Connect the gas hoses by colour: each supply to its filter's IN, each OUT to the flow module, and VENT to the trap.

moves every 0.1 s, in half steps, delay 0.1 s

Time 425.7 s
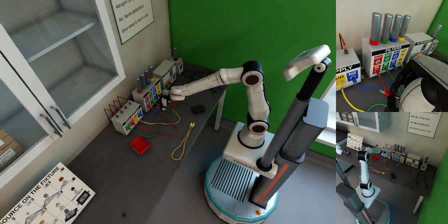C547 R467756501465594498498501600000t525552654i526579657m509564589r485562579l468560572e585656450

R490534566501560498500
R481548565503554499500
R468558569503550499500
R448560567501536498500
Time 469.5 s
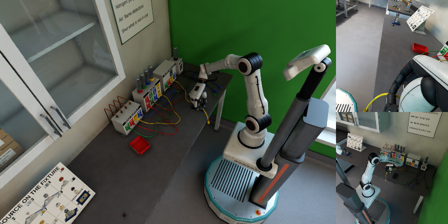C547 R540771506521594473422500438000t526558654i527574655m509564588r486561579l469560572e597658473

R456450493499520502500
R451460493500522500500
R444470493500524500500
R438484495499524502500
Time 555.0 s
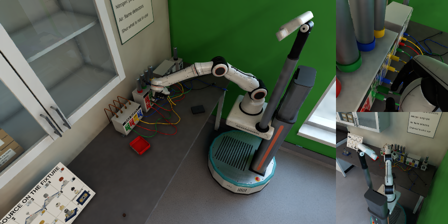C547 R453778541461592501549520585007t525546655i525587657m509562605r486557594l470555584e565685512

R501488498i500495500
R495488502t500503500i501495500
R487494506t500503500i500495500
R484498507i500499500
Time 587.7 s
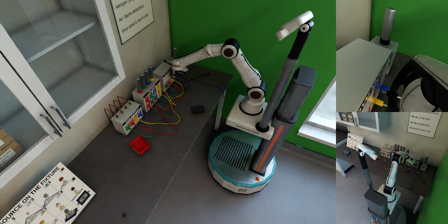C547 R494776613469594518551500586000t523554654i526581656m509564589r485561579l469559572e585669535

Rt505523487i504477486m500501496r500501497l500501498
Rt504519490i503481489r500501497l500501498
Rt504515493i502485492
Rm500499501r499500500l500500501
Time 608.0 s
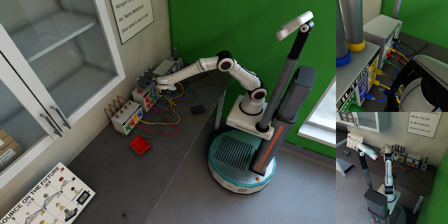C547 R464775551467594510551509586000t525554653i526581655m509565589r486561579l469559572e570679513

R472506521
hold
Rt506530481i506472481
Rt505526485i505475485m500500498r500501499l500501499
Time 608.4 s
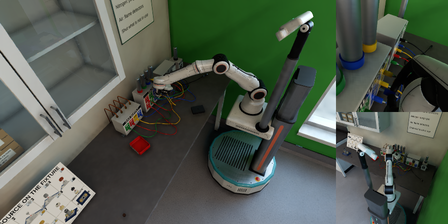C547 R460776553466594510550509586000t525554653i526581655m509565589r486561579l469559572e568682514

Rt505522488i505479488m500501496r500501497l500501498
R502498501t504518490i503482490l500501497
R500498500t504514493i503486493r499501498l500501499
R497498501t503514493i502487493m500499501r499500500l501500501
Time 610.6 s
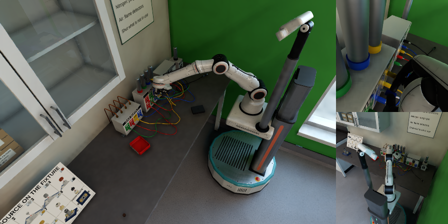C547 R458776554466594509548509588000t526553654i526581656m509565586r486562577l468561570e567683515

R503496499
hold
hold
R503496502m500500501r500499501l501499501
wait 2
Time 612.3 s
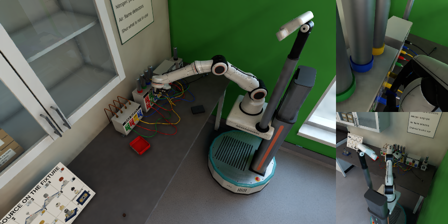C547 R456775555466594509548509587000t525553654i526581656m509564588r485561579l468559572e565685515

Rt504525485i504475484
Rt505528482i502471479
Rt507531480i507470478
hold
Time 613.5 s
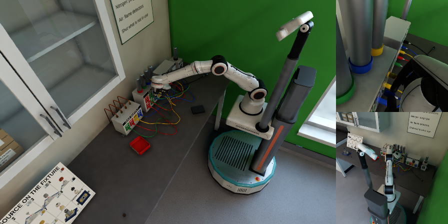C547 R457775555466593510550509586002t523550654i525584656m509564588r485561579l468559572e565685515

R526494487i499502500m500499503r500499502l500499502
R516496493t501498500m500499508
R507498499i500499500m500499508r500497508l501497507
Rm500500509r500498506l501499504
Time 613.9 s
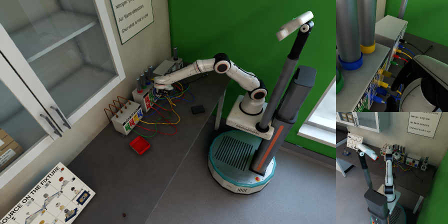C547 R461775553466593510550509586007t524547654i525587656m509563595r486559582l468557575e568681514

Rt500499501m500501506r501496506l502498508
Rt500503501i500497500m500499508r500499508l501499507
R502498501t500505500i501495500m500499506l501499506
Rt500505500
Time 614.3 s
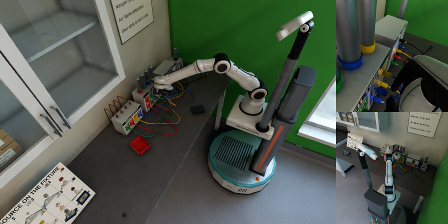C547 R461775553466593510550509586003t524549655i525585657m509562604r486557593l469555584e568681514

Rt500504500i501495500
R502498501i500495500
Rt500502500i500495500
Rt500503500i500495500
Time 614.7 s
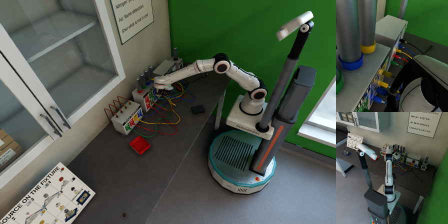C547 R460775553466593510550509586000t524553655i526579657m509562605r486557594l469555585e568681514

R499498502t500504500i501495500
R496496502t500504500i501495500
R493496505t500504500i500499500
R489496507t501507496i501492495m500500499r500500499l501500499
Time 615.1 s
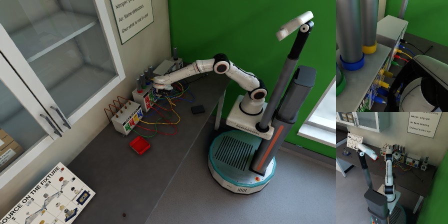C547 R460775553466594510550509586000t524556655i526577658m509562605r486557594l469555585e567682514

R485496510t503519488i504480486m500500496r500501496l501501497
R481494512t506530479i507469476m500499495r500500496l501501496
Rt507532477i508467474m500500495r500500496l501501496
Rt507533477m500500495r500500496l501501496
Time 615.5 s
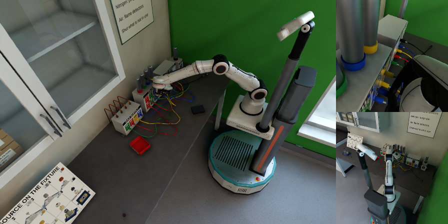C547 R459775554467594510551509586000t523556655i526577658m509562601r486557590l470556581e566684514

Rm500500496r500501496
Rm500500496r500501496l500501497
R482494511m500500496r500501496l500501497
R479492513
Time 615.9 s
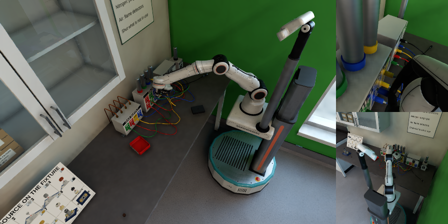C547 R459775554467594510551509586000t523557655i526578658m509562595r486558585l470558577e566684514

R474490513m500500496r500501496l500501497
R471490515m500501496l500501497
R470490517
R470488517m500502498r499502498l500501498
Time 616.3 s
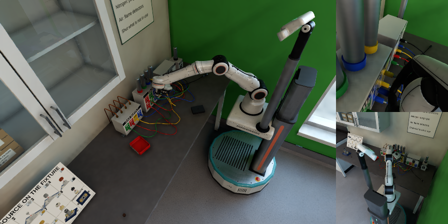C547 R459775553467594510552509585000t523558655i526579658m510563591r486559581l469559574e566685514

hold
hold
hold
hold
R492496507t507531478m500500499r500501499
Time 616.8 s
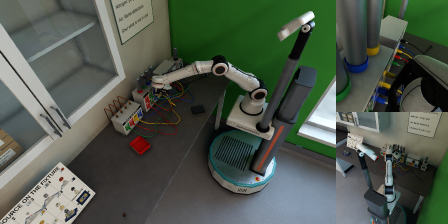C547 R458774554467594510552509585000t523558654i526579658m510564590r485560580l469560572e565685515

R503498502t506524483i507471480m500499502r500500501l501499502
R504498500t503507494i503489491m500497506r500498506l502496504
R504498500t501491499i499506497m499496511r500497511l501496510
R504496500t501487501i499510499m499499509r500498507l501498506
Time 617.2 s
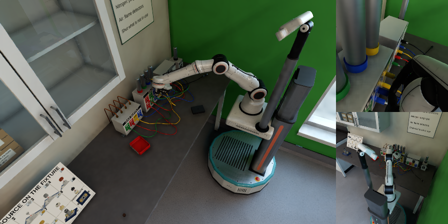C547 R458775554466593510550509586000t524556653i527578656m509561595r486558585l470556577e567683514

R507488499t500486502i498512501l500499503
R512466495t500492501i499507501m500500503r500500503l500500502
R521444496500502500500t500498500i500502500m500500503l501499503
R550436505500512500500t500501500i500499500m500500503r500500503
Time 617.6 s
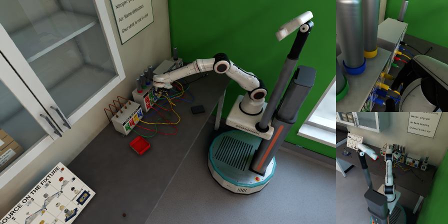C547 R460770553466593510550509586010t524544655i525589656m509561601r486557590l469556581e568681514

R580448520500524500500m500501503r500500503l501500503
R593474546503538499500m500501503
R596500570503550499500
R591518582502554497500
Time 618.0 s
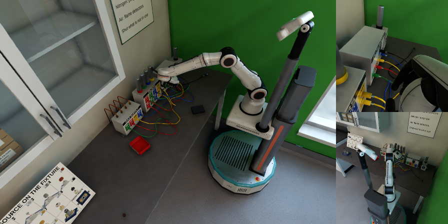C547 R477761561468593518568509573009t524545655i525589657m509561605r486558594l470555585e577672515

R592520585502554497500
R593522583502554497500
R594520586502556497500
R592520585503556495500
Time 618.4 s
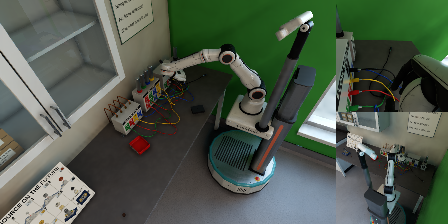C547 R497765579478593530591508541009t524545655i525589657m509562605r486558594l470555585e578672523

R593520587503556495500
R593520587503556495500
R593520587502554497500
R593522587502556497500
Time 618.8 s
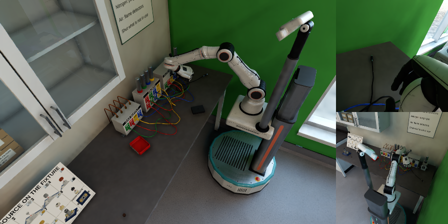C547 R517770599495593537600505501009t524545655i525589657m509562605r486558594l470555585e578675533

R590520585502554497500
R591520586501554494500
R591520586500552496500
R590522588500552496500
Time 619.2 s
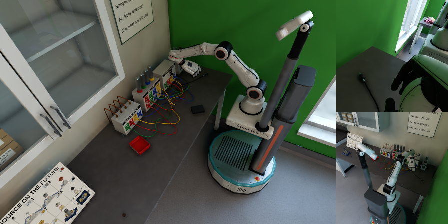C547 R538774618513592536592503461009t524545655i525589657m509562605r486558594l470555585e579681548

R590526585500552496500
R580546578502548497500
R566566565501538498500
R541570537501522498500
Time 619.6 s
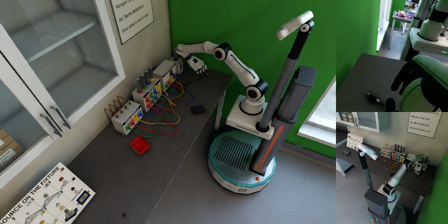C547 R558785637528592527569500427009t524545655i525589657m509562605r486558594l470555585e582697570

R517558514503508499500
R502530501502502501500
hold
R500496500502498501500
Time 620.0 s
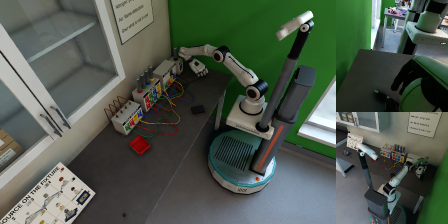C547 R560793639530592525565500424009t524545655i525589657m509562605r486558594l470555585e582702573

hold
R504500498
R516506500
R529514505
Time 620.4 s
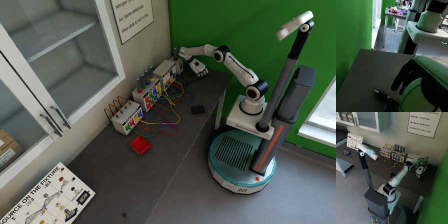C547 R562794639530592526565501424009t524545655i525589657m509562605r486558594l470555585e582701573

R529526505
R521534503501498498500
R509534500
R503528499500500500500
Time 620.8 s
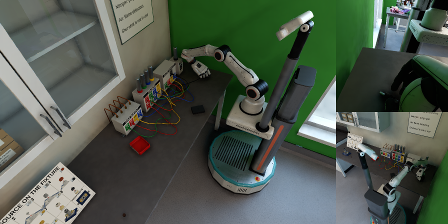C547 R566800640530591527566500425009t524545655i525589657m509562605r486558594l470555585e583701574

R501514498
hold
hold
Rt499504500i500496500
R501504498
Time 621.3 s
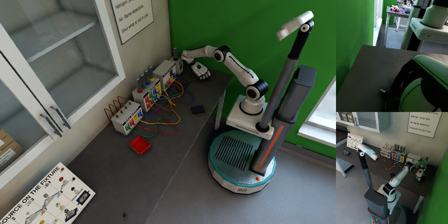C547 R566802640530591527566501425008t525545654i525589656m509562605r486558594l470555585e583703574

Rt500503500
Rt500503501i501496501
Ri500496501
R504502498i500496501
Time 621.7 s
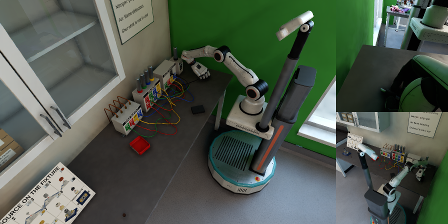C547 R566802641530592527566501425002t525549655i526583657m509562605r486558594l470555585e583703574

Rt499499500i500498500
Rt501511495i502489494m500500498r500500498l500500498
Rt503523487i505478486m500499495r500500496l501500496
Rt505533481i507470479r500500496
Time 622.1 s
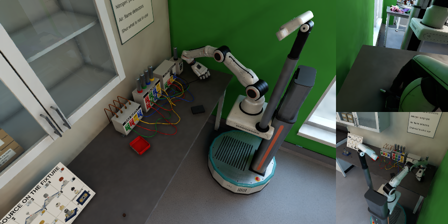C547 R566802641530592527566501425000t525551653i526580655m509561603r486558592l470555583e583703574

Rt504531482i506472480m500500495r500500496l501501496
R502500497t504531482i506471480m500500495r500500496l501501496
Rr500500496
Ri506471480m500500496r500501496l500501497
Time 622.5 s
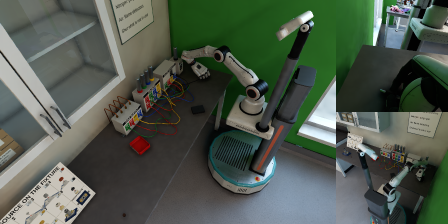C547 R566802641530592527566501425000t525552653i527580655m509561597r486557587l470556578e583703574

Rm500500496r500501496l500501497
hold
Rm500501496r500501496l500501497
hold
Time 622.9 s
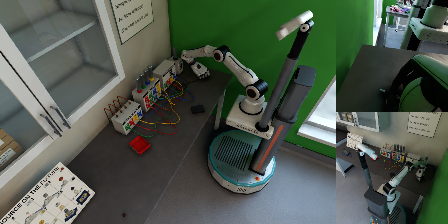C547 R566802641530592527566501425000t525552653i526580655m509561593r486558583l470557575e583703574

hold
R500474496500488500500m500502498r499502498l500501498
R498446495500476500500
R493434492500460500500t504528484i506473482l500501499
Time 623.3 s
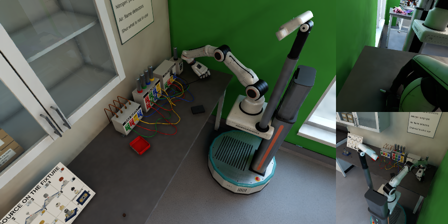C547 R566799640528592528570500429000t525552653i526580655m509563590r486560580l469559573e583701573

R492442491498446499500t505531482i507470480r500501499
R486454492498442499500
R482462495500440500500t505531481
R479472497500440500500i507470479
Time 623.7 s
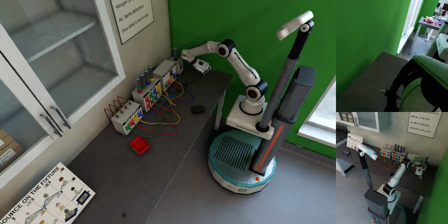C547 R562788640515592537592500462000t525552654i526580656m509564589r486561579l469559572e586685562

R476476498498440499500
R475478500498442499500
R475480500500440500500
R472482500500440500500
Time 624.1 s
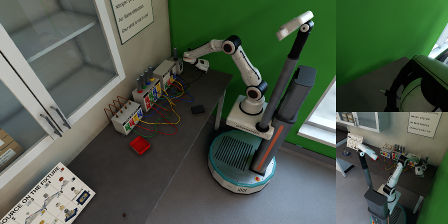C547 R555783640495592538599500513000t525552653i526580656m509564589r486561579l469559572e593671550

R471484502498442499500
R468486505498440499500
R465488505497440501500
R459490507497440498500
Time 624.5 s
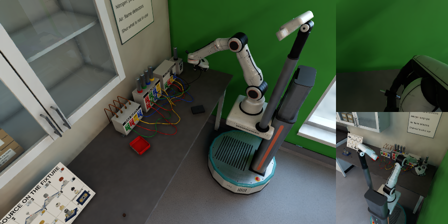C547 R548781640482593532586499551000t525552653i526580656m509564589r486561579l469559572e598665545

R455494511497442498500
R442506520498446499500
R430518529500452500500
R425532538499472502500
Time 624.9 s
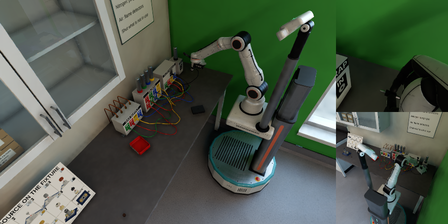C547 R535781643473594520557499582000t525552653i526580656m509564589r486561579l469559572e601663544

R425538543
R434530539
R451516530502500501500
R474504517
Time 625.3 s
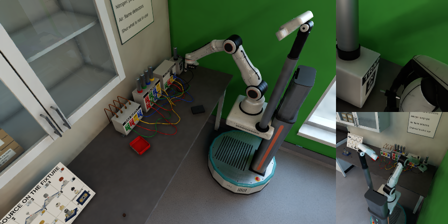C547 R520789651471594516550500587000t525552653i526580656m509564589r486561579l469559572e592672551

hold
Rt505529482i506472480
Rt505526485i506475483m500501498r499502498l500501499
R502498501501500503500t504522488i505478486m500501496r499501497l500501498
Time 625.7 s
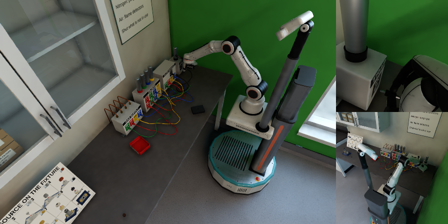C547 R518789652471594517550500587000t525552653i526580656m509564589r486561579l469560572e590674553

R500498504504500505500t503518491i503482489r499501497l500501498
R499496506505500507500t502514493i503486492r500501498
R495498504t502513494m500500501r500501500l501500501
R494498506
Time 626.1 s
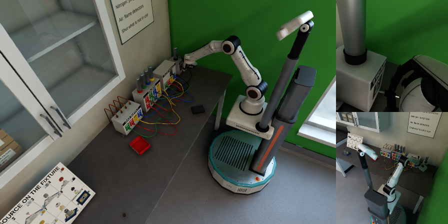C547 R517789653467593519549500587000t524552654i528580656m509565585r486562577l468561570e590674553

R492498507t503514493m500499503r500500502l501499502
R493498505
R491498504
R492498502
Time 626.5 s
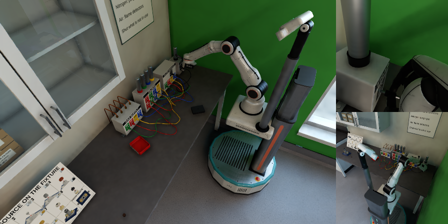C547 R515789655467593519549500587000t525552654i527580656m509564588r486562579l468560572e589675554

R494498503
R491498504t504518491i503483490r500499500
R490498506t505521489i504480488
R488496505t506524487i505477485
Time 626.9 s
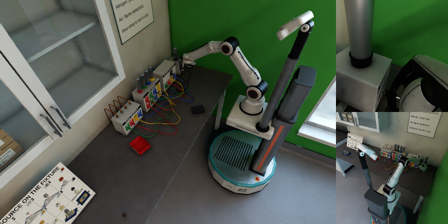C547 R514789655467593519550500587000t524552653i526580656m509564588r486561579l468560572e588676555

R494498503t506527485i506475483
Rt506530483i506472481
Rt507532481i507471480
hold
